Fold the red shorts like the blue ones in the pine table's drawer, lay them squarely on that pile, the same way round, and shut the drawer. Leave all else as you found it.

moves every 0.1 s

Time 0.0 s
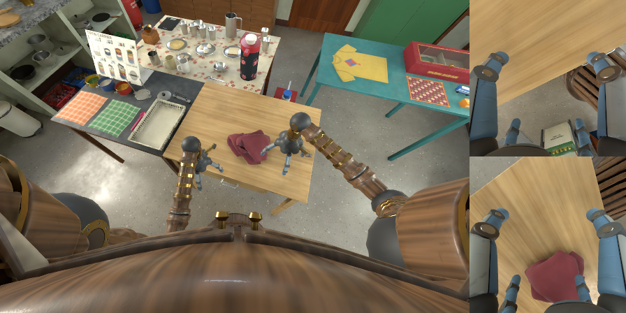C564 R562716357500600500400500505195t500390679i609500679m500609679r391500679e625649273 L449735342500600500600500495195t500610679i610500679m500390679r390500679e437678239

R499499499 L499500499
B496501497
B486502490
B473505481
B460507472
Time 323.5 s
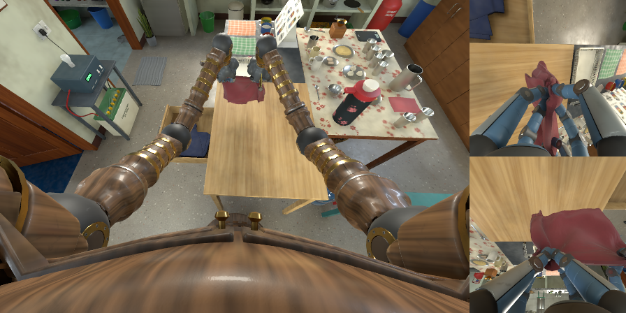C564 R528674450502591542433470568014t500500679i505511681m499533676r477502675e565638327 L485674454502591542433470568013t500524678i508503678m494491678r471500673e441639332

B500534500
B499543500
B499549500
B500555500
B501558500
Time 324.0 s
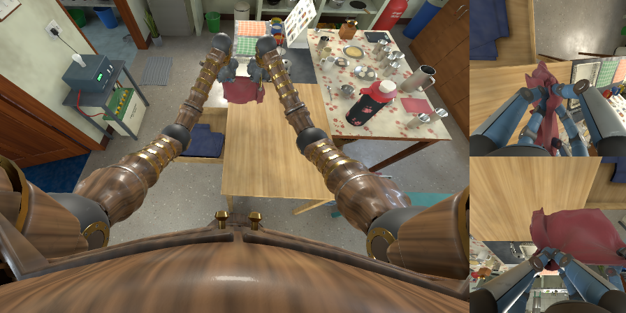C564 R529673450502591542433470568014t500500679i505511681m499533676r477502675e569638327 L486674454503591542433470568013t500524678i508503678m494491678r471500673e445639332

B500561499
B500563499
B500564500
B500564500
B500562500
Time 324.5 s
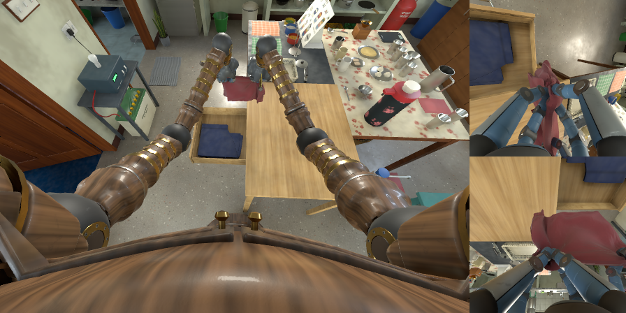C564 R529674450502591542433470568014t500500679i505511681m499533676r477502675e570638327 L486674454503591542433470568013t500524678i508503678m494491678r471500673e446639332

B500558500
B500553500
B500547500
B500540499
B500532499
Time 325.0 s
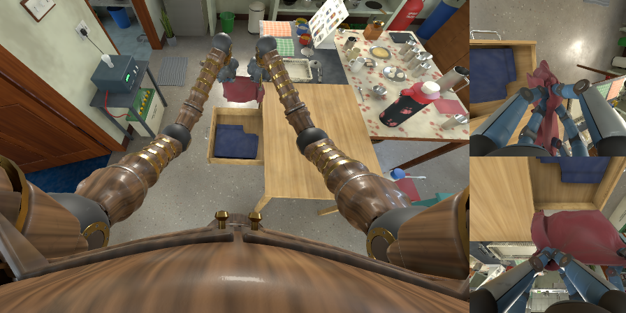C564 R530674450503591542433471568014t500500679i505511681m499533676r477502675e569638327 L487674454503591542433471568013t500524678i508503678m494491678r471500673e445639332

B500524500
B500515501
hold
hold
hold
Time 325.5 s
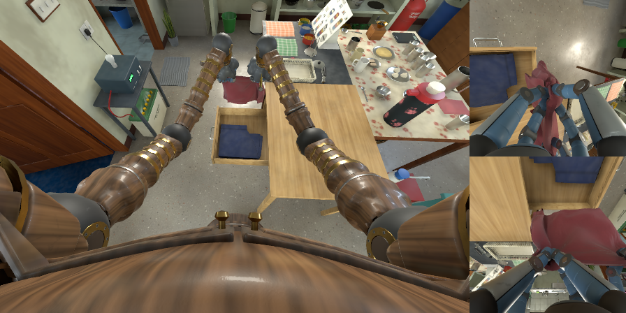C564 R529674450502591542433470568014t500500679i505511681m499533676r477502675e566638327 L486674454503591542433471568013t500524678i508503678m494491678r471500673e442639332

hold
hold
hold
R499499498 L498499498500500500500
R500499498500500500500
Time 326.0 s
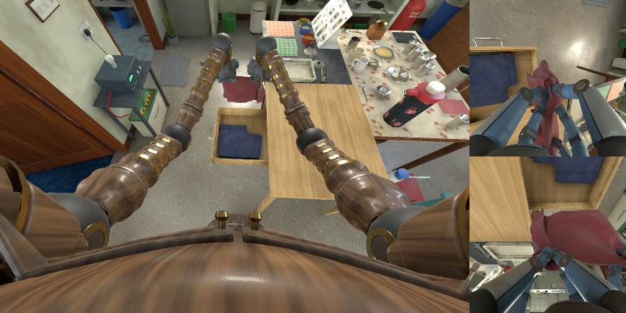C564 R529674450502591542433470568014t500500679i505511681m499533676r477502675e566638327 L487674453503591542433471568013t500524678i508503678m494491678r471500673e442639332

hold
hold
hold
L499498499
hold
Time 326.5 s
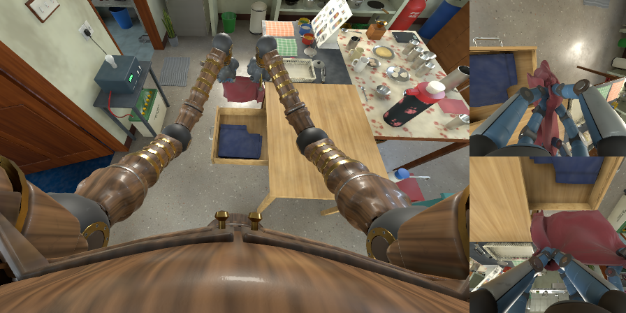C564 R529674450502591542433470568014t500500679i505511681m499533676r477502675e566638327 L486674453503591542433471568013t500524678i508503678m494491678r471500673e442639332

hold
hold
hold
hold
hold
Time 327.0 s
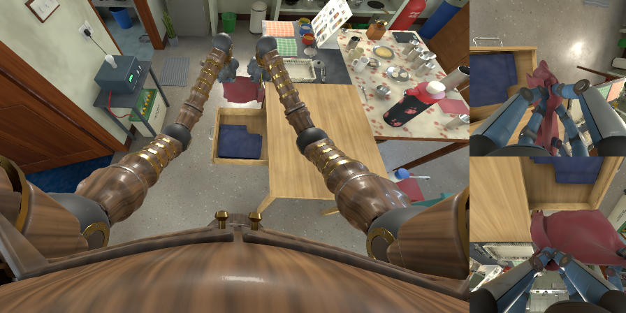C564 R529674450502591542433470568014t500500679i505511681m499533676r477502675e566638327 L486674454503591542433471568013t500524678i508503678m494491678r471500673e442639332

hold
hold
hold
hold
hold
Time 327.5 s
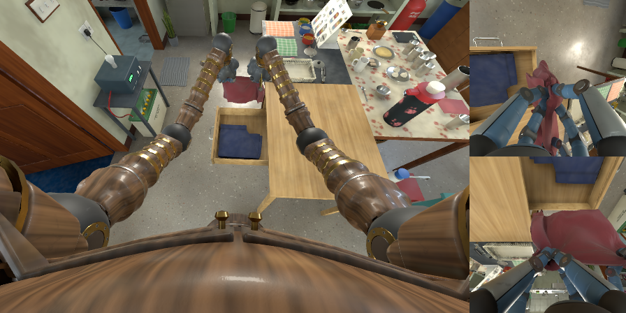C564 R529674450502591542433470568014t500500679i505511681m499533676r477502675e566638327 L486674454503591542433471568013t500524678i508503678m494491678r471500673e442639332

hold
R500504495501500500500 L498504496501500500500
R500510492502500500500 L497510493502500500500
R500514491 L497514491
R499514492502501499500 L497515491502500500500
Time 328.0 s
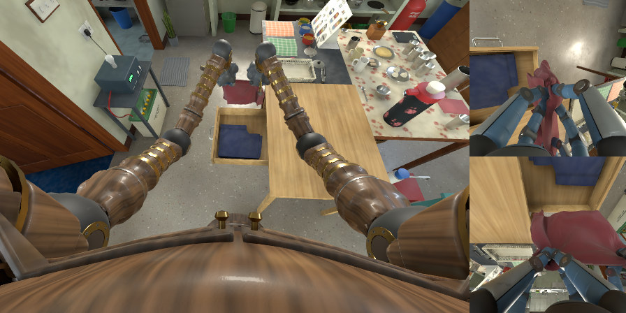C564 R529679447502590543433469567014t500500679i505511681m499533676r477502675e566642324 L486679451503590543433470568013t500524678i508503678m494491678r471500673e441642329

R498515492502501500500 L497516492
R498517491502500500500 L496517492502499500500
R499518492503500500500 L497517492503499500500
R499518492 L497519492503500500500
R499519492503500500500 L497519493503500500500
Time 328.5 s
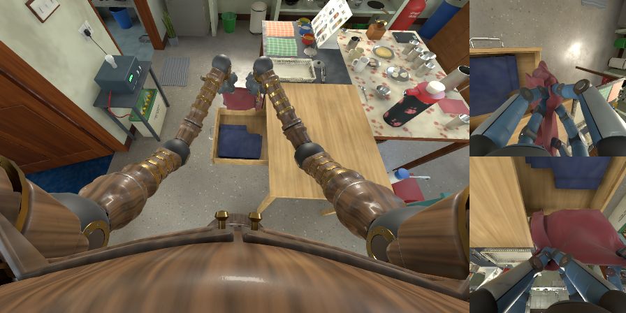C564 R528688444502589546433467566014t500500679i505511681m499533676r477502675e566648317 L485688448503589546433467566013t500524678i508503678m494491678r471500673e440649323

R500520493503500499500 L497521493503500500500
R500522494503500499500 L498521494503500500500
R500522495504501500500 L498522495504500500500
R500523495505501500500 L498523495504499500500
R500523495505500500500 L498524495504499499500
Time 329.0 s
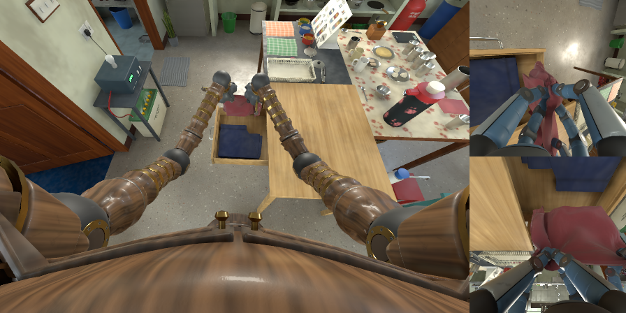C564 R527702442503585552433464564014t500500679i505511681m499533676r477502675e565655310 L484702446503586552433464564013t500524678i508503678m494491678r471500673e439655316

R500523495504500500500 L498523495505500499500
R500523495504500500500 L498524494504500500500
R500524493504500500500 L498524493503500500500
R500524491 L498524492503500500500
R500523489502501500500 L498523489
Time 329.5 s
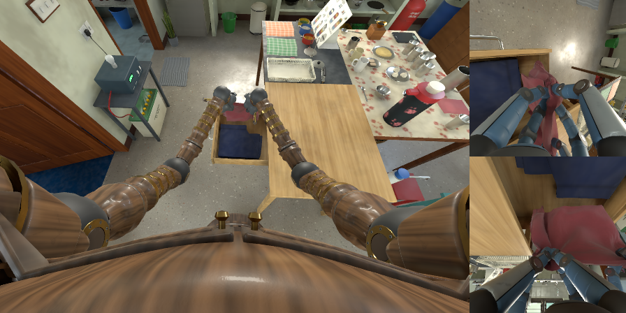C564 R527715439503583556433460562014t500500679i505511681m499533676r477501675e564660303 L484715443503583556433461563013t500524678i507503678m494491678r471500673e438660309

R500521487 L497522486502500500500
R499519483 L497519483
R500516480500500500500 L498516481500499500500
R500514478499500500500 L498514478498499500500
R500513477498500500500 L498513477498500500500
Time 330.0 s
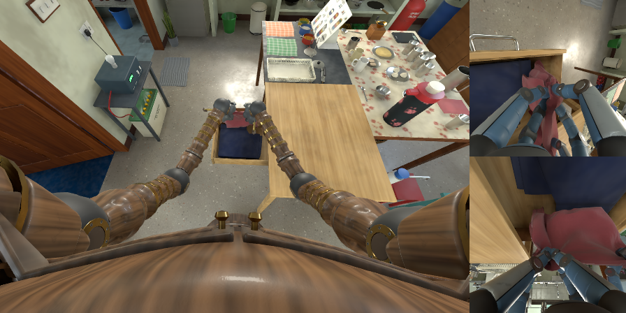C564 R526725430503583555433461563014t500500679i505511681m499533676r477501675e563665294 L483725434503583555433461563013t500524678i507503678m494491678r471500673e438665300

R500513477498500500500 L498514477498500500500
R500513478497500500500 L498514478497500500500
R500515479497500500500 L498514479497500501500
R500514480497501500500 L498515479497499501500
R500515479496501500500 L498515480497499500500
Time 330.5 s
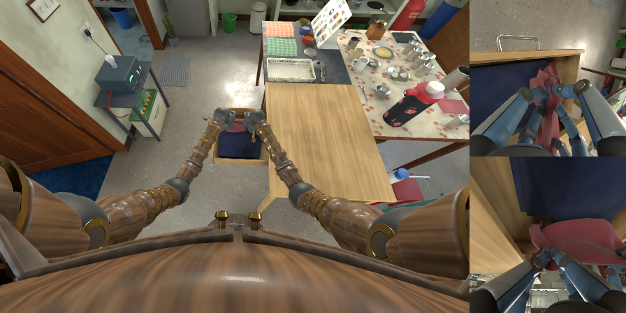C564 R525733419503586551433464565014t500500679i505511681m499533676r477502675e561669286 L482733423503586551433464565013t500524678i507503678m494491678r471500673e438669292

R500514480496500500500 L498514480496500500500
R500514480497500500500 L497514480496500500500
R500513481497500500500 L498514481496500500500
R500513481496500500500 L498514481496500500500
R500513482496501500500 L497512482496499500500
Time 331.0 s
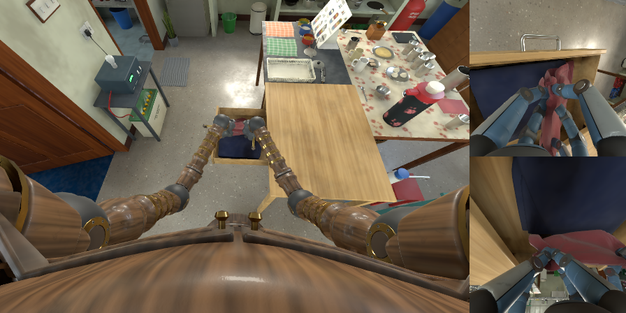C564 R525741408502589545433468567014t500500679i505511681m499533676r477502675e560672280 L482741412503589545433469567013t500524678i508503678m494491678r471500673e438671286

R499512483496501500500 L497512482496499501500
R499511482496500500500 L498511482496500501500
R500510482496500500500 L498510482497500500500
R500508483497500500500 L498508483497500500500
R500507483497500500500 L498508482496500500500
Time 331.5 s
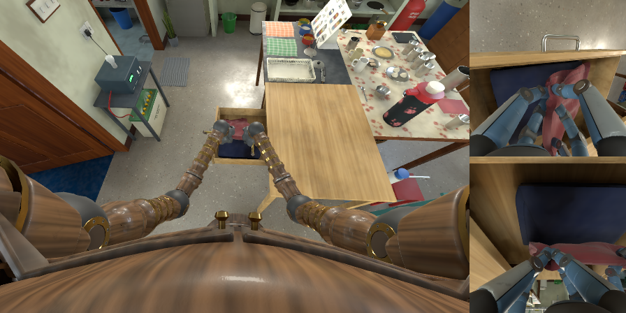C564 R524747399502592539433473569014t500499679i505511681m499533676r477502675e559673275 L481747403503592539433473569013t500524678i508503678m494491678r471500673e438673281

R500507483497500500500 L498507483496500500500
R500506484497500500500 L498506484497499500500
R500505485497501500500 L499505486497499501500
R500502490498501500500 L499502490
hold
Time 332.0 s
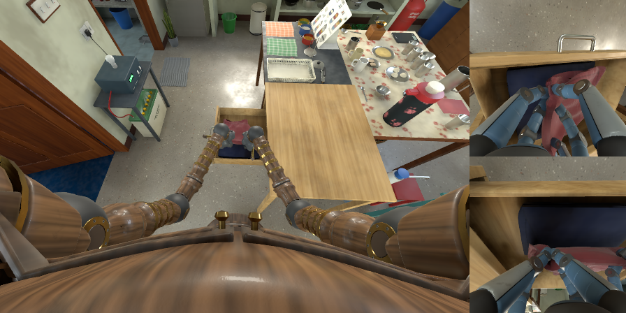C564 R524750393502594535433476570014t500499679i505511681m499533676r477502675e558675270 L481750397502594534433476570013t500524678i508503678m494491678r471500673e438674277

L499499499500500500500
hold
hold
hold
hold
L499499499
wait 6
R501499497499500500500 L498499496499500500500
R500500493498500500500 L498500493
R500501490497500500500 L498501490498500500500
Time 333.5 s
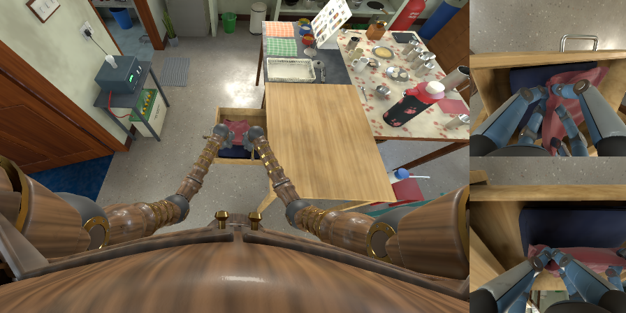C564 R524750391502594533433477571014t500499679i505511681m499533676r477502675e558675270 L481750395502594533433477571013t500524678i508503678m494491678r471500673e438674276

R500501488497500500500 L497502487497500500500
R499502487497500500500 L497503486496500500500
R499503486496500500500 L497503487496499500500
R499502487496500500500 L497502488496499500500
R500502488497500500500 L497502488497500501500
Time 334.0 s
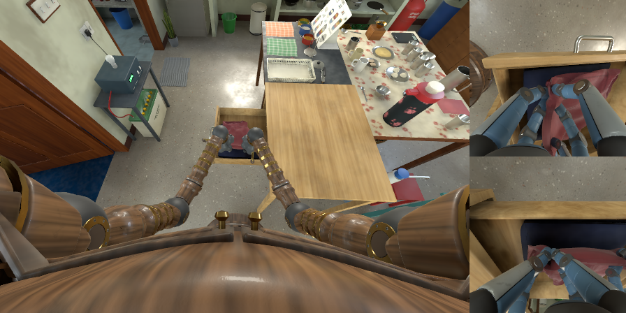C564 R523752384502596526433481572014t500499679i505511681m499533676r477501675e557675268 L480752388502596527433482572013t500523678i508503678m494491678r471500673e438675274

R500501490498501500500 L497501490498500501500
R500500493498501500500 L498500492498500500500
R501500496 L498500495
R501500498
R501499499
hold
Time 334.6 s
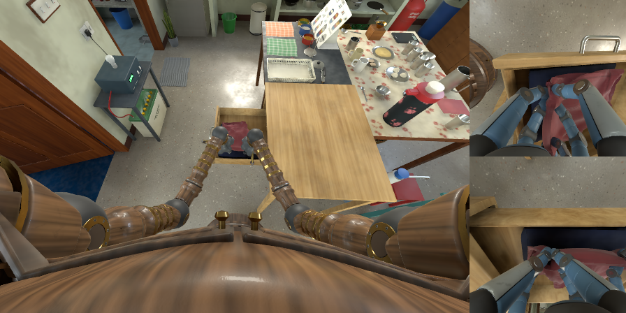C564 R523753382502597524433483572014t500499679i505511681m499533676r477501675e557675267 L479753386502597525433483573012t500523678i508503678m494491678r471500673e438675272

Rt500521487i466492477 Lt500482490i473497480
R501499499500500500500t500509495i478492486m501482493r513498494 L499499499t500488494i484497488m506518487r509500497
Rt500489500i504491496m501491499r501499500 L500499499t500499498i506497497m506495496r502500502
Rt500474500i523491498m501498502r492499503 Lt500507501i522497501m506479500r498500505
R501498499499500500500t500471498i527494500r491501504 L500500498499499500500t500509502i524498502m506477501r497501505
R500498499494500500500t500478496i527495498m500501502r491501503 L501500497494500500500t500509502i523499502m503478502
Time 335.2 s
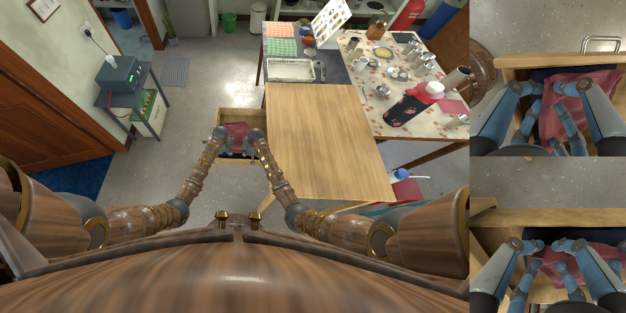C564 R523753382501597524433483573035t500476680i522502679m500531678r471500678e557675267 L479753386502597524433483572034t500529678i524500678m500475678r469500678e438675273

R500499499489500500500t500490498i516497498r496500501e510492531 L502499496489500501500t500504501i510500501m501491501
R501499498486500501500t500498500i503498499r499500500 L502498496485500501500t500501500i502500501m500499501
R503499496484500501500t500499501i498500500m500496498r504500498 L502498495484500501500t500499500
R501497494483500501500t500508497i486501495m500485493r515500493 L502497494484500500500i498500500m499502500
R501497494483500501500t500501501i500501501m500501500r501500500 L501497493483500500500
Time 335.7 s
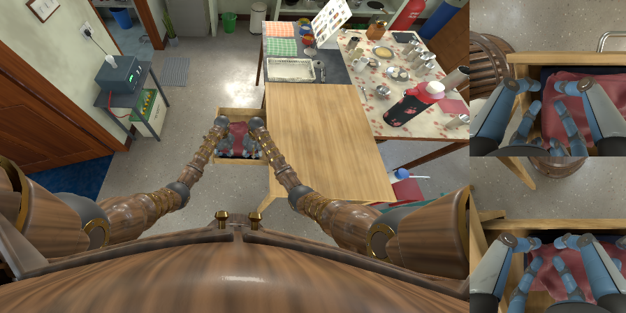C564 R523753379500600495433504575034t500470677i528500676m500524676r475500675e561670283 L480753382500600496433503574045t500532679i533500679m500467679r468500679e438671288

R501497494483500501500t500499501i501500501m500501501r499500501 L501497494483500501500
R500497494484500502500t500505498i493500498m500493497r506500498 L501497495484500501500i499500500
R500497494486500501500t500499500i500500501m500504501r496500501 L500497495486500500500
R500495495488500501500i502500502r495500502 L500495494488500500500
R500490495491500501500t500496502 L500491494491500500500
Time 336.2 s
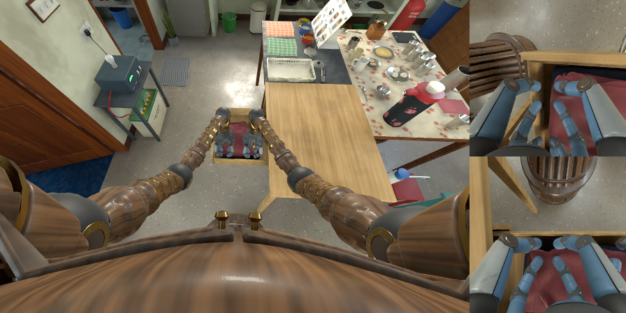C564 R524751375498595469433522571041t500469678i530500678m500530678r470500678e560662299 L481751378498595470433521571044t500532679i532500679m500468679r468500679e441663304

R500484495494500501500 L500485496494500500500
R499477496499500500500 L499476496499500500500
R500469497503500499500 L499468497503500500500
R500464497506500499500 L500464497506500500500
R500463498508500500500 L500464498508500500500
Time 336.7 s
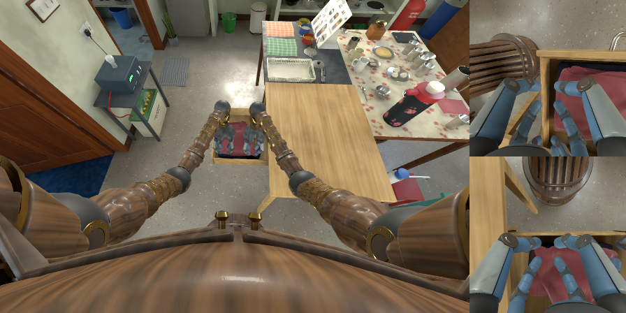C564 R523736374499596473433519572044t500468678i532500679m500531678r469500679e562664296 L481736377499596473433519572044t500532679i532500679m500468679r468500679e439665301

R500477498505500500500 L499477498
L500492499
R500500500
hold
hold
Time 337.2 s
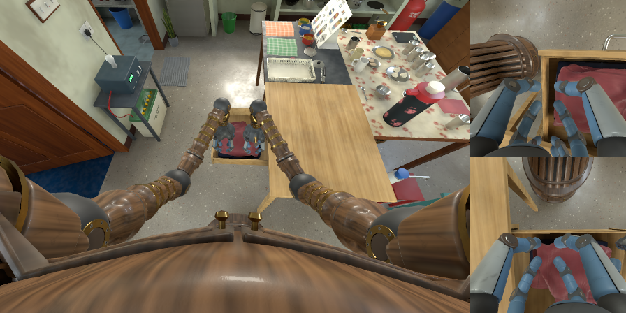C564 R524732374499597476433517573044t500468678i532500679m500531678r469500679e562666293 L480732377499597475433517572044t500532679i532500679m500468679r468500679e439666299

hold
R501499498 L501499498
L502500499
hold
hold
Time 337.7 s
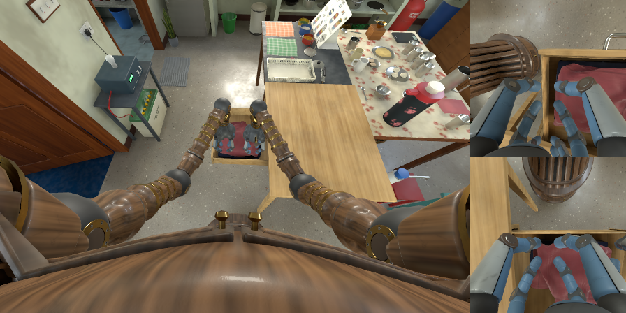C564 R524732374499597476433517573044t500468678i532500679m500531678r469500679e562666293 L481732377499597475433517572044t500532679i532500679m500468679r468500679e439666299

hold
hold
hold
Re496499501
Re491500500
Re489501499
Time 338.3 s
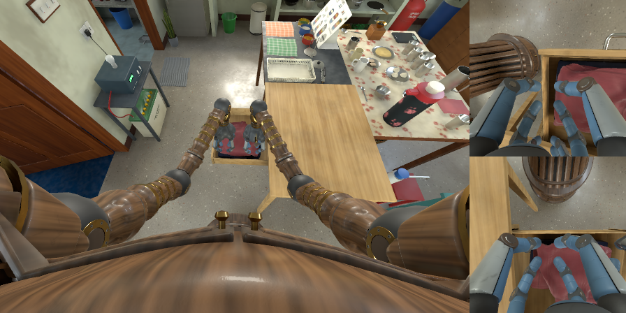C564 R524732374499597476433517573044t500468678i532500679m500531678r469500679e560666293 L481732377499597476433517572044t500532679i532500679m500468679r468500679e439666299

R500499499e490501499
Re490500500
R501497497501500500500 L497498499501500499500t500496500i496500500m500503500r505500499
R507489492504500499500e497507485 L485495501502496495500t500495500i495500500m500505500r506500499
R513481487508500499500 L473493503502492491500t500495500i495500500m500505500r506500500
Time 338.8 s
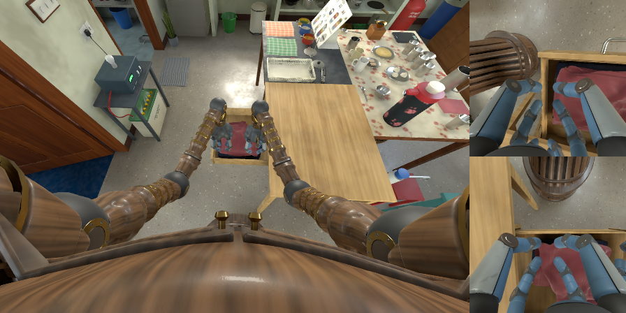C564 R525730373499598478433515573044t500468678i532500679m500531678r469500679e556668288 L478731378502597477432518571039t500529679i529500679m500470679r471500679e437667297

R514479483509500499500 L468493503502491489500t500495500i494500500m500505500r505500500
R515480483509500499500 L469495504502491489500t500495500i494500500m500505500r505500500
R516482483509500499500 L471497505502491489500t500495500i494500500m500505500r506500500
R516484483509500499500 L473498505502491489500t500495500i494500500m500505500r505500500
R517486482508500499500 L475500505503491490500t500495500i494500500m500505500r505500500
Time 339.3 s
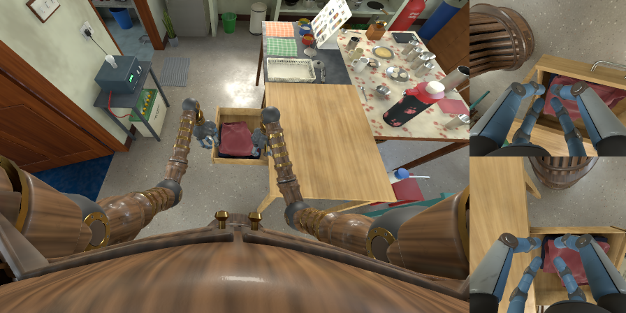C564 R535719364500600498434502575044t500468678i532500679m500531678r469500679e557675269 L462729382529594484425533558023t500520679i520500680m500478679r480500679e431670290

R517488481506500499500 L476501505503491490500t500494500i494500500m500506500r506500500
R517490481504500499500 L477503504502491489500t500494500i494500500m500506500r506500500
R516491481504500500500 L476505505502491489500t500494499i493500499m500506499r506500499
R516491481504500500500 L476509506503490490500t500494499i493500499m500506499r506500499
R517491480503500499500 L478512505503490490500t500495500i493500499m500506500r506500500
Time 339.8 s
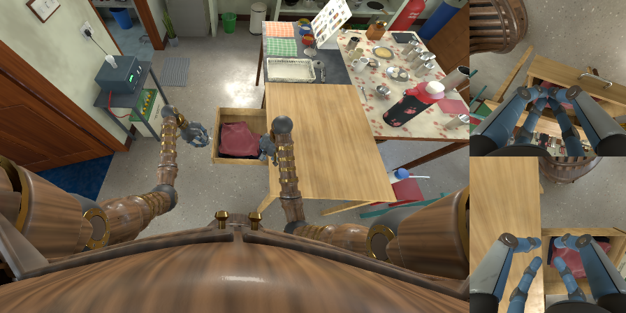C564 R544713354500600507433495574044t500468678i532500679m500531678r469500679e555678253 L450732386549587495424546546006t500512679i512500680m500486679r487500679e427671286

R518492480503500499500 L479514504502491489500t500495500i494500499m500505500r505500500
R518492480503500499500 L481515505502491489500t500494500m500506500r507500500
R517493479503500499500 L485516505503491490500m500508499r506500499
R517493478503500500500 L489517505503491490500t500493496i490501495m500509495r509500495
R518494477504500500500 L493517504503490490500t500493496i491501496m500508495r509501495
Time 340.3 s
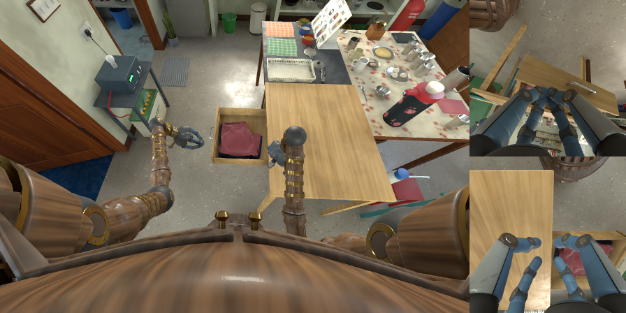C564 R553709344500599513433490574044t500468678i532500679m500531678r469500679e552678239 L442741390566574508428560536002t500510681i511499681m500488681r489499681e423671285

R519494477504500499500 L497518504503490490500m500508496
R518495477503500499500 L500521504503491490500t500492496i490501495m500510495r510501495
R518496477503500500500 L502523505502491490500t500493496i490500495m500510495r510500495
R519497476503500500500 L505525506502490490500i491500495m500509495r509500495
R519497475504500499500 L508527506503490490500
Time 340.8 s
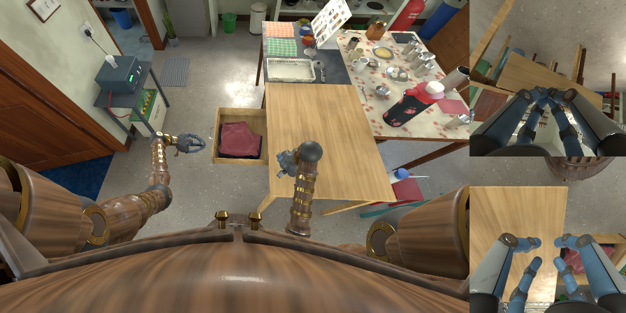C564 R563707331501598520433486573044t500468678i532500679m500531678r469500679e547676223 L443754394577559523437573526002t500510680i511499681m500488681r489499681e421670287

R519498475504500499500e497492469 L511529505503490490500
R517499477503500500500e500493473 L512527504503491491500
R511500486 L507515502502495495500t500494496r509499495
R504500495 L503504500
R501500499500501499500 Li492499495m500508495
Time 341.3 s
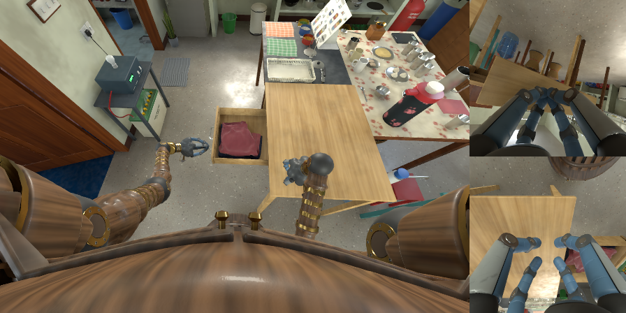C564 R569707324501597524433483572044t500468678i532500679m500531678r469500679e545673212 L447763396581549532443579523002t500510680i511499681m500488681r489499681e420668293

Lt500494497
Li492499496r508500496
R500499499 Lr508500496
Lt500495497i492500496r508499496
R501500500 L500499500
L501499501m500508496
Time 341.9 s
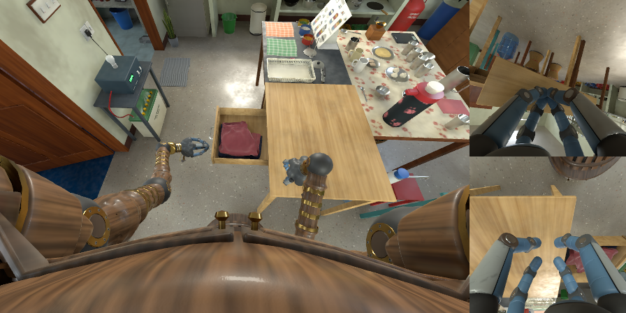C564 R569707324502597524433483573044t500468678i532500679m500531678r469500679e545673212 L447763396581550532442579523003t500510680i511499681m500488680r489499681e420668293

Li493500496r507499496
Lm501508496
R500500499 Li493499496r507500496
hold
L504499499
L510499498t500496497m500507496
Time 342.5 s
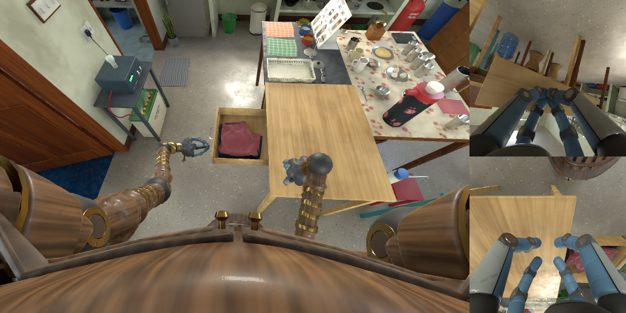C564 R569707324502597524433483573044t500468678i532500679m500531678r469500679e545673211 L448763396581550532442579523003t500510680i511499680m500487680r489499681e420668293

L513499498i493500496r507499496
L513499499
L512499499
L510499498i494500496
L510499498
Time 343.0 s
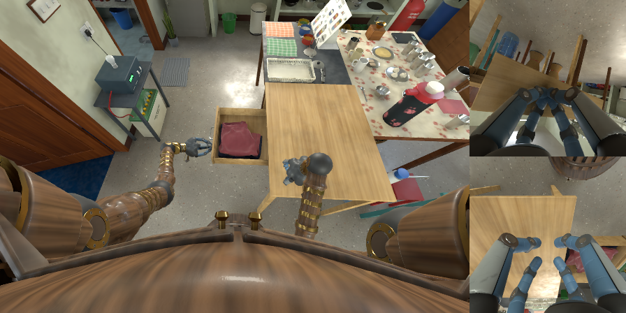C564 R569707324502597524433483573044t500468678i532500679m500531678r469500679e545673212 L454763396580550532442578523002t500511679i511499680m500489679r489500680e423669290

L511499499r506499496
L515500498m501504497r506499496
L520501498t500495497
L524501498i494498497
L526501498t500495497m502502499r507499496
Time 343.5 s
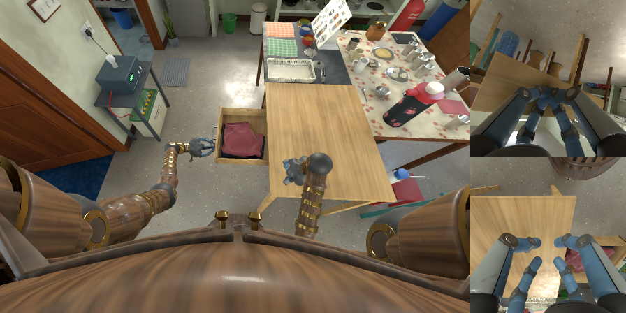C564 R569707324502597524433484573044t500468678i532500679m500531678r469500679e546673212 L461762396580550532442579522001t500511679i511501679m499491677r488501680e426671288

L528500498i495498497
L530500498
L532501497t500496497i495497497m502501499r506499497
L534501497
L536500497
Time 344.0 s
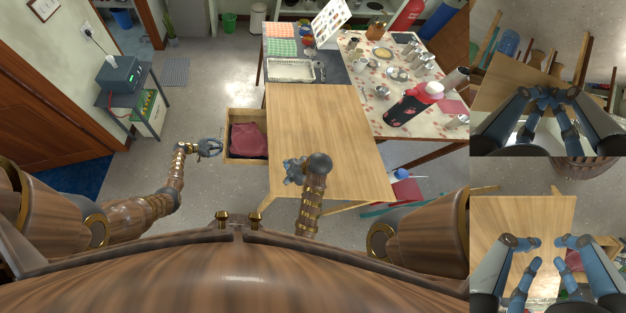C564 R569707324502597524433484573044t500468678i532500679m500531678r469500679e546673212 L475762395580550532442579522001t500512679i511501679m499491676r488501680e430672285

L537500497i495498498m503501500
L537500497r505499497
L538500497i496498498m503500500r505500497
L538500497
L538501497m502500500
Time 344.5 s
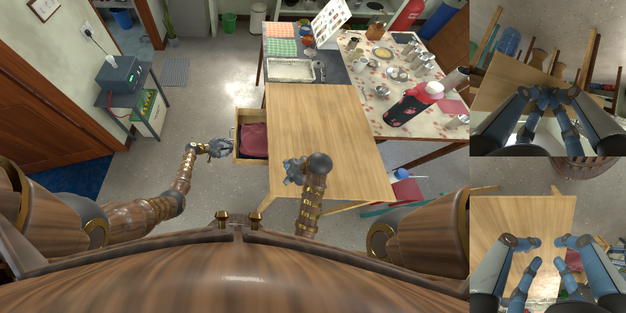C564 R569707324502597524433483573044t500468678i532500679m500531678r469500679e546673212 L490762394580550532442578522001t500512679i511502679m499492676r487502680e435673282

L538500497
L538500497t500496497
L538500497m502499500r505500497
L538500497i497497498
L538500497t500496498
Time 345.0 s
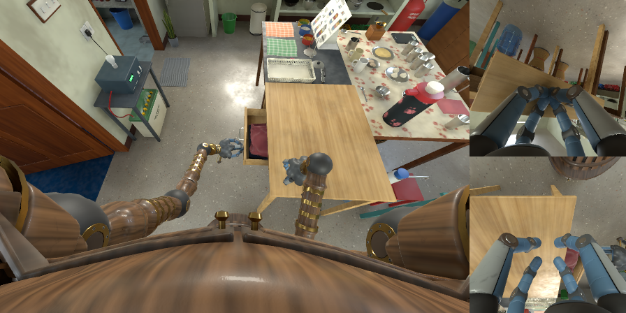C564 R569707324502597524433483573044t500468678i532500679m500531678r469500679e545673212 L509762393580550532442579522001t500513678i511502678m499492676r487502679e439673282

L538500497
L536500497
L535500497r504500498
L533500497m501498501
L532500497t500497498
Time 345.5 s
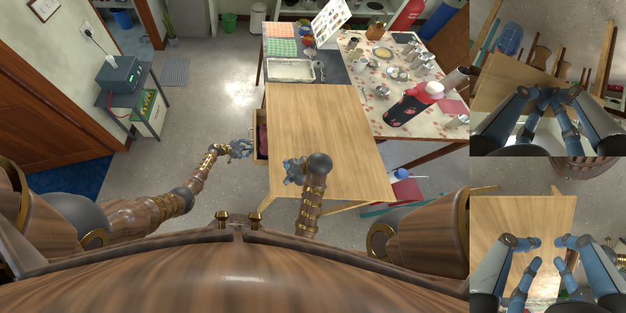C564 R569707324502597524433483573044t500468678i532500679m500531678r469500679e545673212 L525762392580550533442579522001t500513679i511502678m499492675r487502679e443672284

L530500497i498496499
L527500497
L524500497t500496498m501498501
L522500497
L519500497
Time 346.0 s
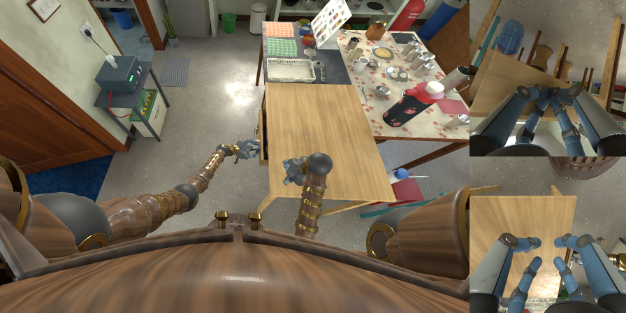C564 R569707324502597524433483573044t500468678i532500679m500531678r469500679e545673212 L536762391581550533443579522001t500513678i511502678m499492675r487502679e447671287

L516499498i498496499
L514499498
L511500498
L508500498
hold
